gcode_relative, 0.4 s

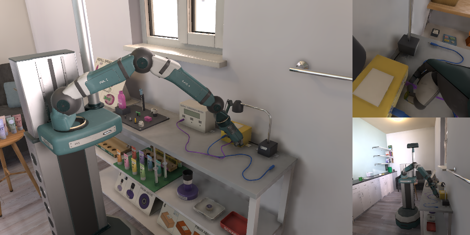R 456 585 28, -36 46 -81, 91 -3 -41, 0, tips 16 34 106, 19 54 108, 7 45 63. Base. Camera 1130 -404 674, -67 62 -40, 69 72 -3

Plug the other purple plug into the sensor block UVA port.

G91 G1 X-1.1 Y8.9 Z0.8 A-0.1 B0.2 C0.4 S0.0
M100 (thumb) 0.8 3.1 -2.4
M100 (index) 1.0 -3.7 -4.7
M100 (middle) 0.0 1.0 -1.1
